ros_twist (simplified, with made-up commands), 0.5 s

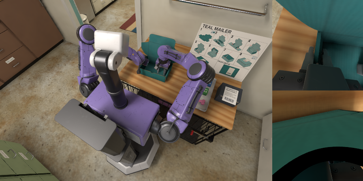R 512 -26 15, 0 0 -100, 4 -100 0, 40. L 527 128 39, 62 8 -78, 3 -100 -7, 22. Base. Camera -126 -226 798, 43 32 -85, 50 -86 -7

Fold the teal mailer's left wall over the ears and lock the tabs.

right_twist: {linear: {x: 0.000, y: 0.000, z: 0.000}, angular: {x: 0.00, y: 0.00, z: 0.00}}
right_gripper: {position: 0.040}
left_twist: {linear: {x: 0.000, y: 0.000, z: 0.002}, angular: {x: -0.23, y: -0.02, z: 0.00}}
left_gripper: {position: 0.008}
cmd_vel: {linear: {x: 0.000, y: 0.000}, angular: {z: 0.000}}
